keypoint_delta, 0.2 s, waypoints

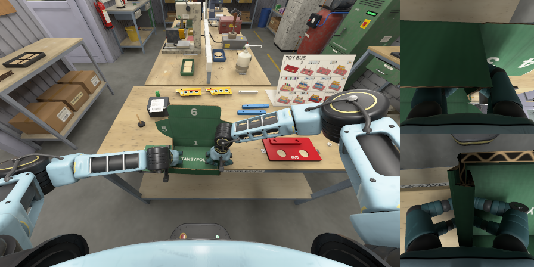R 86 596 290, 0 100 0, -100 0 5, 5, tips 19 -11 107, 19 10 106, -19 10 106, -19 -11 106. L -128 565 304, 1 87 49, -100 0 2, 0, tips 19 6 129, 19 -8 125, -19 -7 125, -19 7 125. Base. Head 0 52. Camera 1442, 0 78 62, 100 0 0

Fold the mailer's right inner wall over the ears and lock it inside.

R500510500495500499504500499t500501500i500499501m500499500r500503500 L499503501501501497501501497t500491496i500508496m500508496r500492496 B500500500 E500500
